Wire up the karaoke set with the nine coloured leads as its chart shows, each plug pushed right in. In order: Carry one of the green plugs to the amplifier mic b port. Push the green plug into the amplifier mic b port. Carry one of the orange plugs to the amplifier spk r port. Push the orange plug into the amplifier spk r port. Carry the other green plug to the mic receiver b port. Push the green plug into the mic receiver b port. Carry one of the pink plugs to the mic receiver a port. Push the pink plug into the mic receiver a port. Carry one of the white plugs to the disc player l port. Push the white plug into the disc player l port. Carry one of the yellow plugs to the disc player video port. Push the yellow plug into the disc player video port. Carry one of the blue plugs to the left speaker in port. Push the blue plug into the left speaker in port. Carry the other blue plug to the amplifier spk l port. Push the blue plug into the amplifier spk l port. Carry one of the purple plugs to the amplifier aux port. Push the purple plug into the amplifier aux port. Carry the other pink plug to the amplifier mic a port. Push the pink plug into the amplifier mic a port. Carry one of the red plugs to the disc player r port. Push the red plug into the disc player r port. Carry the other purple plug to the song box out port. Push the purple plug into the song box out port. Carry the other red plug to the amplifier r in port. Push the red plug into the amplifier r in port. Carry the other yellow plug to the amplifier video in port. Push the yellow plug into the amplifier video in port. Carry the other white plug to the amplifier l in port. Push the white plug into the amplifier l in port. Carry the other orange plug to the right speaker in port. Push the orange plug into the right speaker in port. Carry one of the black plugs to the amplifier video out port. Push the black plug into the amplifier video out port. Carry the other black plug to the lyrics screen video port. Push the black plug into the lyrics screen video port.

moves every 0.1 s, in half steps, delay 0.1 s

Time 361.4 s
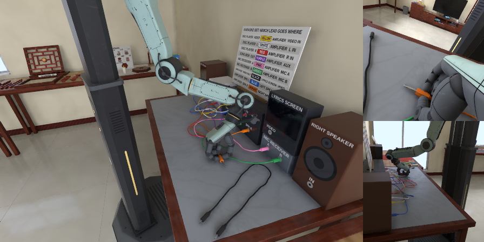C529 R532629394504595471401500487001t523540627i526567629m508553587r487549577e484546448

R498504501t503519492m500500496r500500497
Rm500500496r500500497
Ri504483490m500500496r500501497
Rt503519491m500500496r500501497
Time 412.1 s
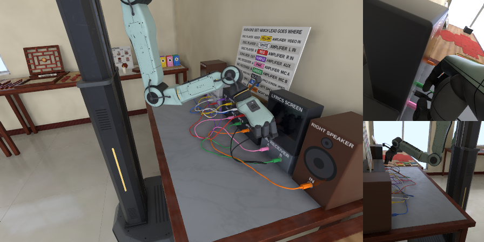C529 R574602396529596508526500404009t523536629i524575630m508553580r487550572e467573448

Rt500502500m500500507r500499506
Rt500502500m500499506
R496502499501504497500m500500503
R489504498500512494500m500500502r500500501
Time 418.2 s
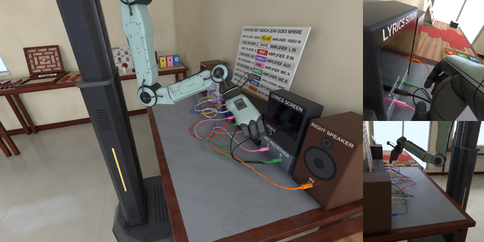C529 R562598394536593504512500401019t522529629i523583631m508552590r487548580e458573451

R426452501506528500500
R433456502506528500500
R443464501504524501500
R453470499504520501500
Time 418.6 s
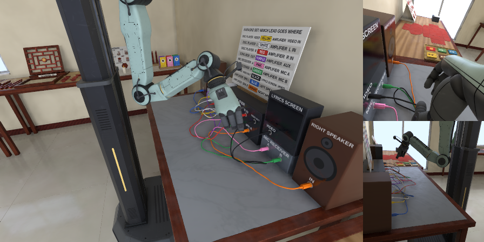C529 R546587393538593501492504400019t522529629i523583631m508552590r487548580e451573454

R462476501504516499500
R470482500502514499500
R483490500
hold
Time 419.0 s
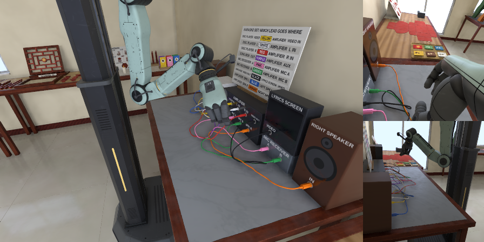C529 R537581393539592498479506402019t522529629i523583631m508552590r487548580e449572455

hold
hold
hold
hold
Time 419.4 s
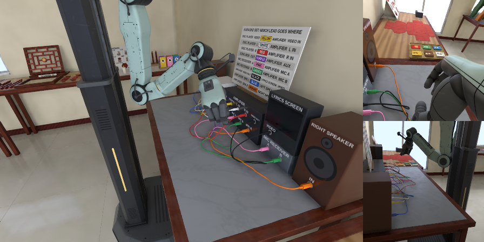C529 R536581393539592498479507403019t522529629i523583631m508552590r487548580e449572455

hold
hold
hold
hold
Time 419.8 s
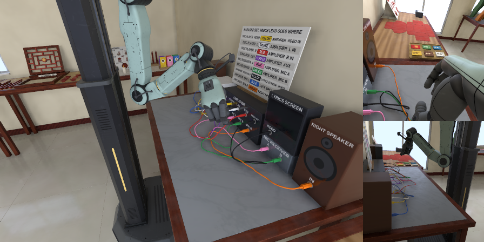C529 R536581393539592498479506403019t522529629i523583631m508552590r487548580e449572455

hold
hold
hold
hold
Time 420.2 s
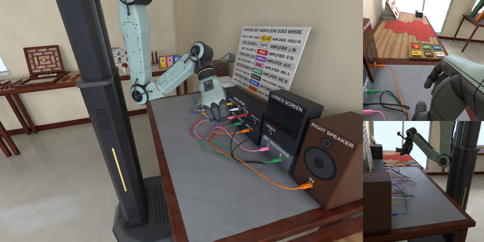C529 R536581393538592498479507403019t522529629i523583631m508552590r487548580e449572455

done
